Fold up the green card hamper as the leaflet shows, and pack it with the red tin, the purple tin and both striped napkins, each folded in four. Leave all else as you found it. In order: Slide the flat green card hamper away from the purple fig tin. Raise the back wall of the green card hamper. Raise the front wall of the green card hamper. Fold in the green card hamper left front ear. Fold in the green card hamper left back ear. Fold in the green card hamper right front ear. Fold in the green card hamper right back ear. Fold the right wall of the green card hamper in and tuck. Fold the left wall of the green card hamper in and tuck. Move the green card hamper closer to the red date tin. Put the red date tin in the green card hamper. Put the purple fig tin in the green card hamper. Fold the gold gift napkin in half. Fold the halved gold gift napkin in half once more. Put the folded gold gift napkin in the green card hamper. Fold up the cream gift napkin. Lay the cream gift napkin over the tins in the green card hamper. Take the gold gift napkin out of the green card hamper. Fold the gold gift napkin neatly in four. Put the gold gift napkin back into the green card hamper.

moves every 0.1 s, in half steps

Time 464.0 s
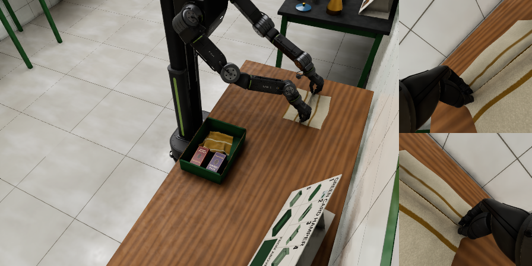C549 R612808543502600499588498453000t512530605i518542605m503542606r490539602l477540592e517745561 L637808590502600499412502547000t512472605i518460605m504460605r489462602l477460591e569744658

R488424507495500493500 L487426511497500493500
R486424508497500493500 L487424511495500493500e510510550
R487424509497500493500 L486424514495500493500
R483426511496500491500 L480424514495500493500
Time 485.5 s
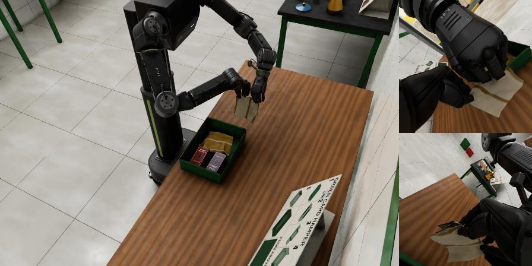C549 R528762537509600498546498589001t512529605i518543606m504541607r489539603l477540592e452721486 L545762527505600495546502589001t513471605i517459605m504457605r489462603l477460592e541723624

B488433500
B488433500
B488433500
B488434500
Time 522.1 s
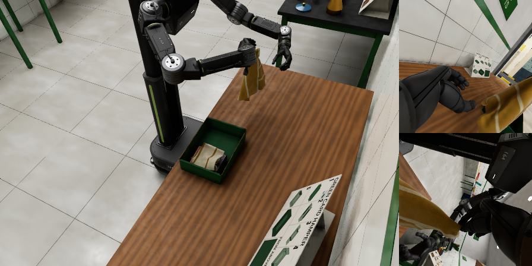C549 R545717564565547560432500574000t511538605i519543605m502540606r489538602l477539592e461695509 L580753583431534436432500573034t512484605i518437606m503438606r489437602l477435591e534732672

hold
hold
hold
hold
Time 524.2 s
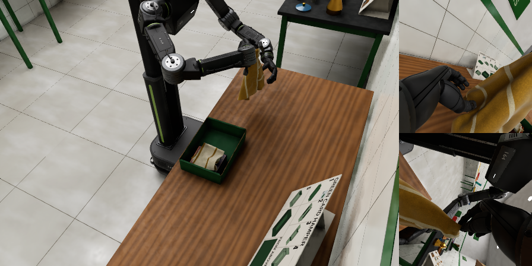C549 R545717564565547560432500574000t511538605i519543605m502540606r489538602l477539592e461695509 L561760566443534425420500560034t512484605i518437606m503438606r489437602l477435591e523741672

L491502493
hold
hold
hold
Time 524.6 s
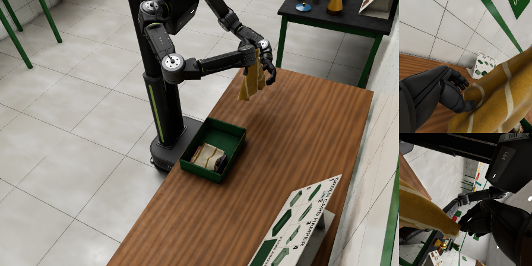C549 R545717564565547560432500574000t511538605i519543605m502540606r489538602l477539592e461695509 L560761564443534425420500560034t512484605i518437606m503438606r489437602l477435591e522741671

hold
hold
hold
Lt500496500i500505500m500504500r500503500l500504500
Lt500494500i500507500m500506500r500505500l500506500
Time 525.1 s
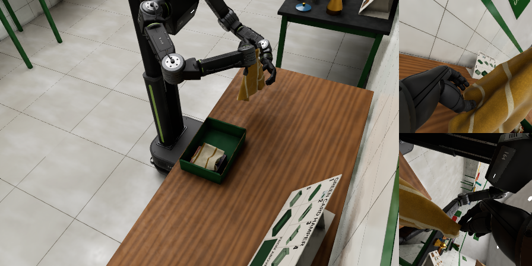C549 R545717564565547560432500574000t511538605i519543605m502540606r489538602l477539592e461695509 L560761564443534425420500560029t513482605i517440606m503440606r489439602l477437591e522741672

Lt500494500i500507500m500506500r500505500l500506500
Lt500495500i500507500m500506500r500505500l500506500
Lt500496500i500507500m500506500r500505500l500505500
Lt500496500i500507500m500506500r500505500l500505500
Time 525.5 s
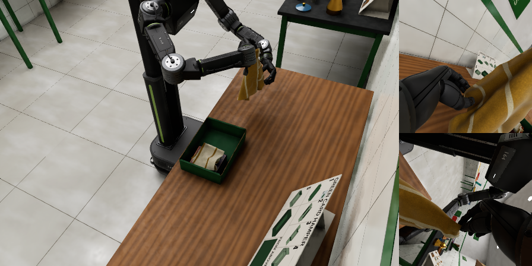C549 R545717564565547560432500574000t511538605i519543605m502540606r489538602l477539592e461695509 L560761564443534425420500560015t513476605i517449606m503447606r489445602l477445591e522741672

Lt500496500i500507500m500506500r500505500l500505500
Lt500495500i500507500m500506500r500505500l500505500
Lt500495500i500507499m500506499r500505500l500505500
Lt500495500m500506500r500505500l500505500
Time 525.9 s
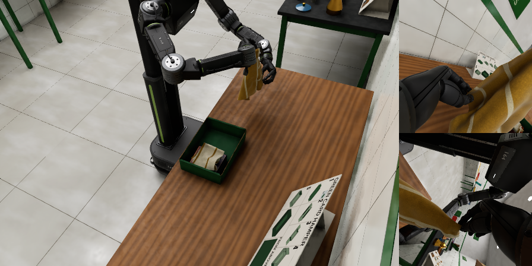C549 R545717564565547560432500574000t511538605i519543605m502540606r489538602l477539592e461695509 L560761564443534425420500560002t513470605i518457606m503455605r489452602l477451591e522741672

Lt500495500i500506498m500506500r500505500l500505500
Lt500495500m500505500r500505500l500505500
Lt500493499m500505499r500506500l500505500
Lt500494499i500501500m500502499r500507500l500505500
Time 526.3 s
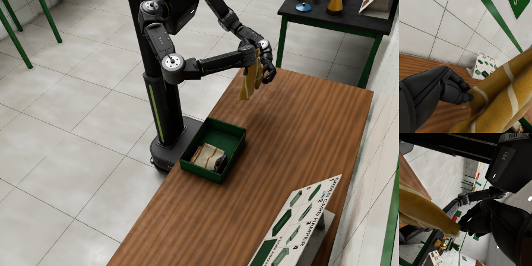C549 R545717564565547560432500574000t511538605i519543605m502540606r489538602l477539592e461695509 L560761564443534425420500560000t513469606i518458606m503459606r489458603l476457592e522741672

Lt500490497i499504499m500504498
Lt501485495i499508497m501505497
hold
hold
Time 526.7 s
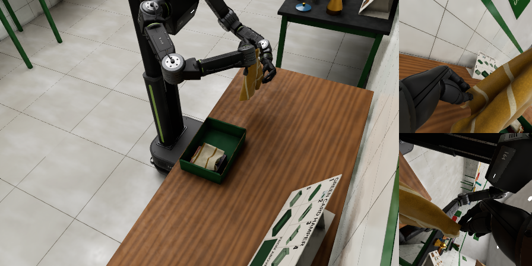C549 R545717564565547560432500574000t511538605i519543605m502540606r489538602l477539592e461695509 L560761564443534425420500560000t513468605i518457606m504459606r489462602l476460592e522741672

hold
hold
hold
hold
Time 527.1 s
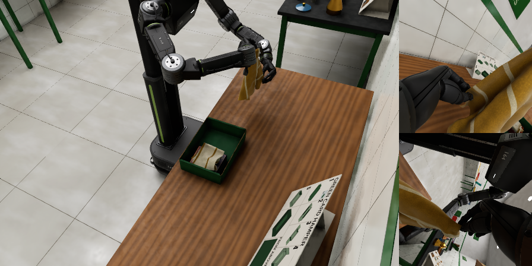C549 R545717564565547560432500574000t511538605i519543605m502540606r489538602l477539592e461695509 L560761564443534425420500560000t513468605i519457606m504459606r489462602l476460592e522741672

hold
hold
hold
hold
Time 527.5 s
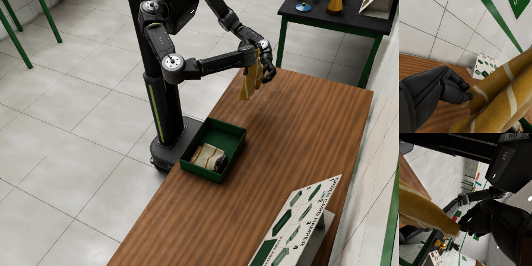C549 R545717564565547560432500574000t511538605i519543605m502540606r489538602l477539592e461695509 L560761564443534425420500560000t513468605i519457606m504459606r489462602l476460592e522741672

hold
hold
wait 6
R496502506501504502500 L499500509502498495500
R494506507501508502500 L498500516505496492500
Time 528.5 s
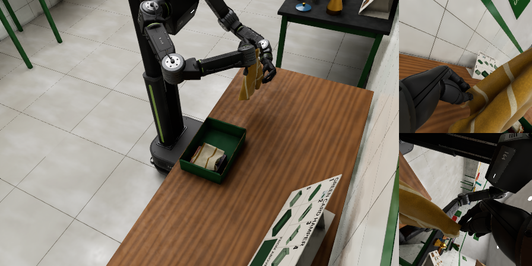C549 R545717564565547560432500574000t511538605i519543605m502540606r489538602l477539592e461695509 L560761565444534425420500560000t513468605i519457606m504459606r489462602l476460592e522741672

R491510510500514504500 L499500524508494488500
R489510511500516504500 L496500529509494486500
R490512512498520505500m501497498 L498500533509492484500
R489514511498522507500 L497500536510492481500
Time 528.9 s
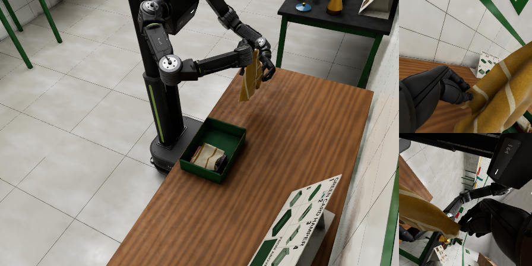C549 R544719565569549554439499579000t511538605i520543606m502540606r489538602l477539592e458696508 L561762569449542425418503557000t513468605i519457606m504459606r489462602l476460592e522741677

R489516511498522507500e475496490 L498498539509490479500m500505498
R487518511500524506500e475494490 L497496542511490479500
R486518514500526506500 L496496546511490479500
R486518514499526509500 L496494551513490478500
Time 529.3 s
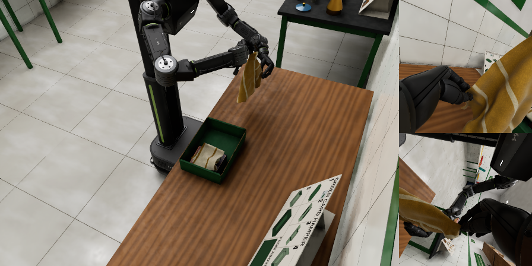C549 R543722566573552544450497586000t511538605i520543606m503540606r489538602l477539592e453695506 L561762575459552425416510553000t513468605i519457606m504459606r489462602l476460592e521741685

R485518517499528509500 L497492553512490476500
R487520516499528509500 L495490553514490475500
R485522517499530509500 L496490555514488475500
R486522514499530509500 L494488558515488473500
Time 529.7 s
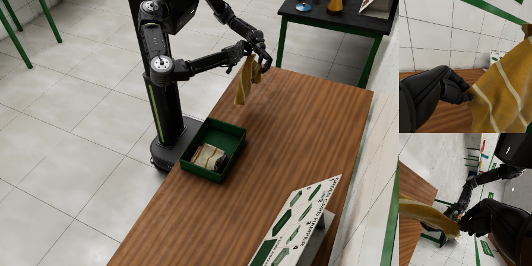C549 R541726568576556532464495593000t511538605i520543606m503540606r489538602l477539592e449694505 L561761583471562427415517549000t512468605i519457606m504460606r489462602l476460592e516742692

R484522515499530509500 L494484558515488473500
R485522517497530510500 L493480559515488473500
R485522517497532510500 L493476559515486473500
R487522516497532510500e503460492 L491474559515486473500
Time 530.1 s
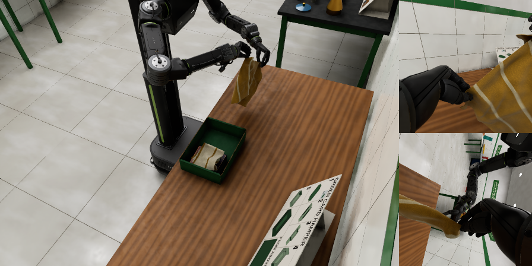C549 R539730570577561518481495598000t511538605i520543606m503540606r489538602l477539592e447691504 L560759593485571431414526545000t512468605i519457606m504460606r489462602l476460592e509743698

R487522516499532509500t502508497i498492497m501496498e510456494 L490474557515486473500
R485522517499532509500t502509497i497491497e516456496 L487472554515486473500
R484522519499530509500t502511497 L485472551515488473500
R484520519499530509500t503512496i498490496 L482470548515488473500
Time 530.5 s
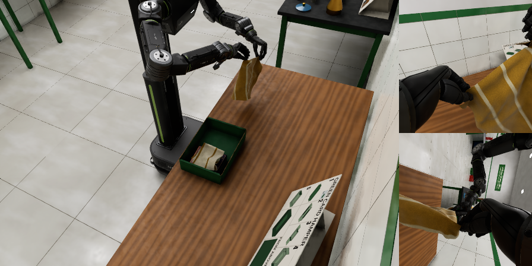C549 R537734572576565504499496600000t510537605i518543606m503540606r489538602l477539592e449685503 L559755602502578437416535541000t512468605i519457606m504460606r489462602l476460592e501744702

R486520518501530508500t503514496i499489496m501495498 L482472543515488473500
R489520515501532508500t503512496i499490496 L482472541516488475500e456502515
R490520512499532509500t502508497i498492497m500497498 L479474536514488475500e457502510
R490520512498530507500t501507498i497493497 L481476533514488475500e458504508
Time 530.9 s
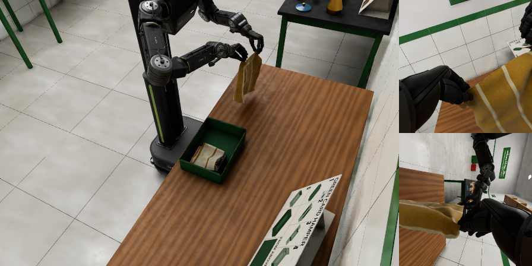C549 R535737574572569492515496599000t512538605i520543606m503539606r489538602l477539592e448694505 L557750608517581445419544539000t513468605i519457606m504460606r489462602l476460592e493744705

R490518512498528507500t502508497i497492497 L482478531512488476500
R490518512498528507500t502507498 L480478527512488476500
R490516512498526507500 L481480524511490479500
R491516510498524507500 L480484521512490480500
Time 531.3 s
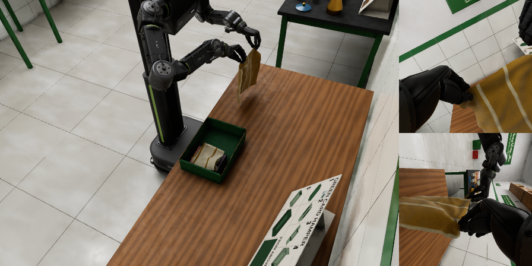C549 R533741575567572481530498595000t511537605i519544606m502539606r489538602l477539592e448702507 L555747613531582452423551537000t513468605i519457606m504460606r489462602l476460592e486745705

R491514510498522505500 L484486519512492480500
R493514509500522504500 L483488517511492483500
R493512509500520504500 L485490517509492484500
R492510507500516504500t502508498m501497499 L488490513508492486500
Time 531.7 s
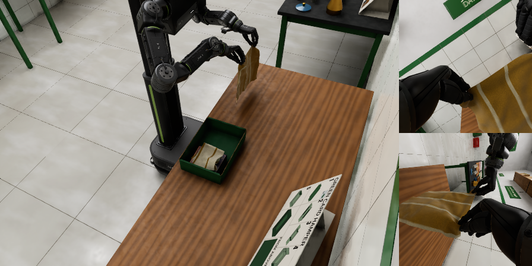C549 R532743577562574473541499591000t511537605i520545606m502539606r489538602l477539592e450707510 L553745616541581458426557537000t513468605i519457606m504460606r489462602l477460592e480745704

R493506505499512503500t502510497 L491494510
Rt502508498
L497498503501500497500
hold
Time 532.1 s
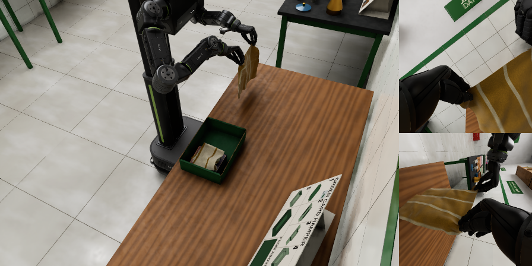C549 R532744577560574469546500589000t512537605i520545606m503539606r489538602l477539592e450709511 L552744617545580461428559537000t513468605i519457606m504460606r489462602l477460592e477745704

hold
hold
hold
hold
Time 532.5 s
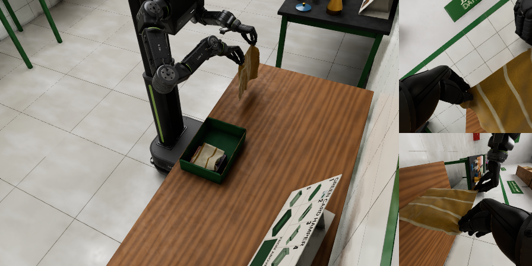C549 R532744577560574469546500589000t512537605i520545606m503539606r489538602l477539592e450709511 L552744617545580461428559537000t513468605i519457606m504460606r489462602l476460592e477745704

hold
hold
hold
hold
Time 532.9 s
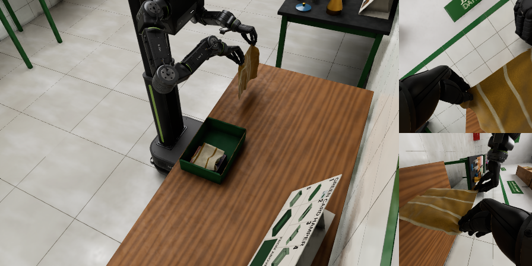C549 R532744577560574469546500589000t512537605i520545606m503539606r489538602l477539592e450709511 L552744617545580461428559537000t513468605i519457606m504460606r489462602l476460592e477745704

hold
hold
hold
hold
hold
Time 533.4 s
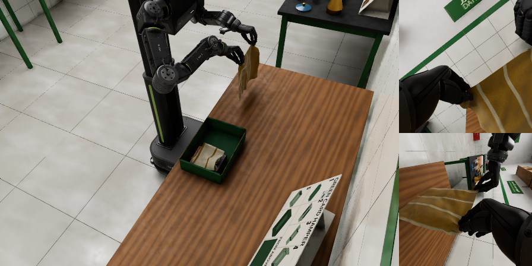C549 R532744577560574469546500589000t512537605i520545606m503539606r489538602l477539592e450709511 L552744617545580461428559537000t513468605i519457606m504460606r489462602l476460592e477745704

hold
R497510503 L494510502
R495522504 L494522502501500502500
R495538504 L496536501501500504500
R500546500501500502500 L502546499502500506500
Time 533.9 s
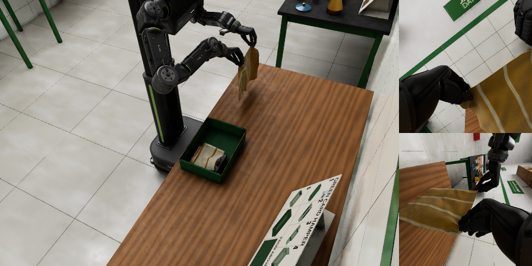C549 R531747577560574469546500589000t512537605i520545606m503539606r489538602l477539592e450711512 L552747617545581461428558537000t513468605i519457606m504460606r489462602l476460592e475745704

R512548493501502504500 L515548494503500507500
R527546485502506506500 L527546487505500507500
R538542481502510506500 L538540481505500509500
R545538478504512505500 L545536478505500509500
